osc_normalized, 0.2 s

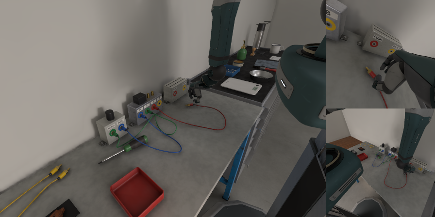R 437 -287 28, 8 4 -100, 70 -72 3, 9, tips 17 30 106, 18 64 108, 7 44 74. Base. Camera 248 514 504, 35 -76 -54, -91 -41 -2

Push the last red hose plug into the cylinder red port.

[0.019, 0.022, -0.099, 0.000, 0.001, 0.011, 0.81, 0.000, 0.000, 0.000, 0.000, 0.000, 0.000, 0.000, 0.000, 0.000, 0.000, 0.000, 0.000]
